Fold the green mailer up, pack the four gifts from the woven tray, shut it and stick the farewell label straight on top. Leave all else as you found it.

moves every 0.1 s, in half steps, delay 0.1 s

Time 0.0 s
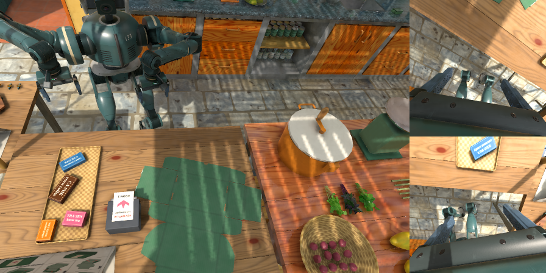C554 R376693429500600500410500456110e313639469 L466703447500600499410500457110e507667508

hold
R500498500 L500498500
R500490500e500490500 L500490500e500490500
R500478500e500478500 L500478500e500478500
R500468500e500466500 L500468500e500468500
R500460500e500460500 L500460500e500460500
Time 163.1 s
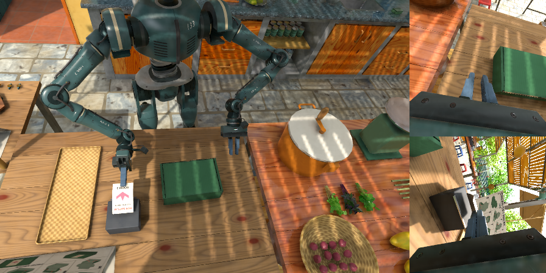C554 R449717344514507401501400493000e385665403 L562721387510569428401500486016e604658479

R562480534e529516487
R581494538498498499500e552532483
R589502541e563542484
R590506542500498500500e569544486
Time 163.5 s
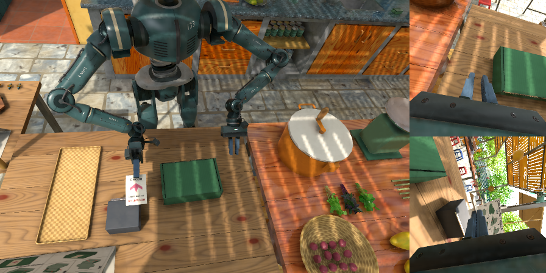C554 R463713351515507401501400493000e390667401 L562721387510569428401500486016e604658479

R590508542500498500500e574542489
R590506542e578542494
R592508544500498500500e580540498
R592508544e582538502
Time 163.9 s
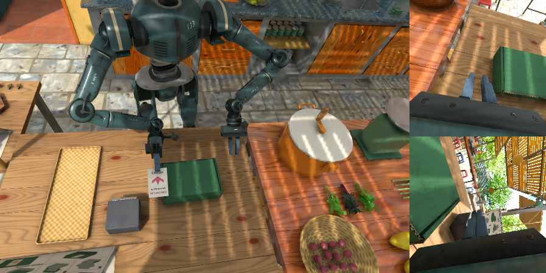C554 R482715360516507402501400493000e406676399 L562721387510569428401500486016e604658479

R591506541500498500500e583534508
R590506542500498500500e582532512
R590508542500498500500e583528518
R570506533500498500500e564520517
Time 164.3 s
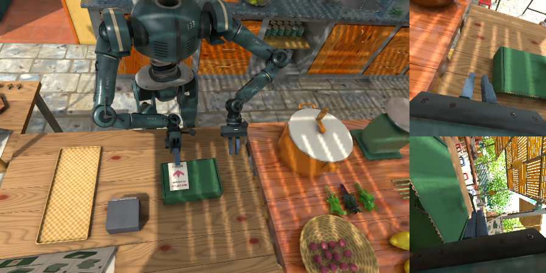C554 R501717369517507402502400493000e424684400 L561721387510569428401500486016e604658479

R533502516
hold
R500500500
hold
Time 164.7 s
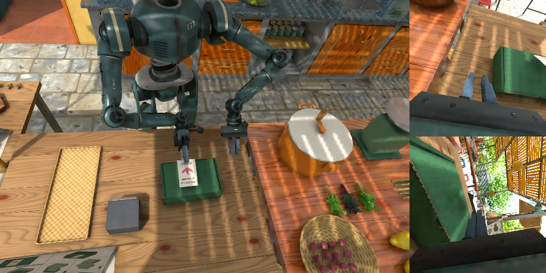C554 R508717372518507402502400493000e432687402 L561721387510569428401500486016e604658479

R501512498 L484498491507500505484
R500534497 L454496472519500511500
R500544497500502500500 L433494457530502517500
R501534498 L426494452533502519500
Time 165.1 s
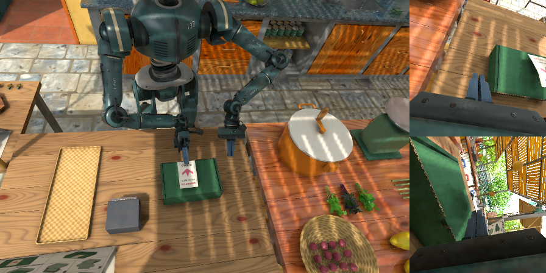C554 R508722372518507402502400493000e433688403 L555720383506576435401496486000e602657474

R502522501504500501500 L431498455532500518500e455480419
R500516503515500503500 L440506464528500515500
R499512502522500504500 L455524473527502514500
R500510500525500503500 L474544484524502515500
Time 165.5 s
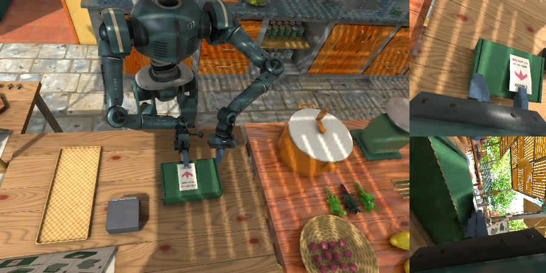C554 R508726372517514402503401486000e433690405 L541721375496588454402487484000e592654457

R500506500518500503514 L491554496519500511500
R500498500509500501510e499490492 L497548500
R500492500502500501512 L500532500502500501500
hold
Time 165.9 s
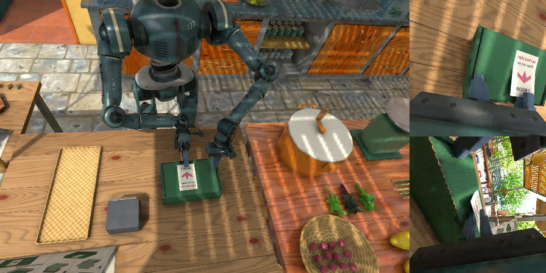C554 R508727372517524404504403476010e432689404 L539731373490593464403483483000e587658452

hold
hold
R498500513
R493496537
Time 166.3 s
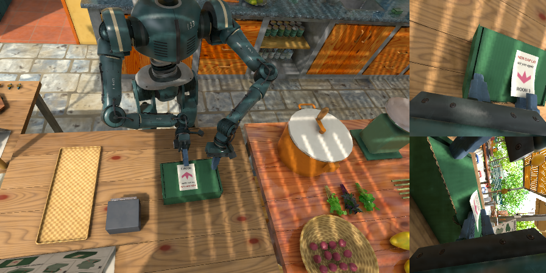C554 R508726373517524404505403476014e432688403 L539731373490592463403483483000e586658452

R494484535507500500485
R500468507516500502500
R506466467524500505500
R511482437530500507500
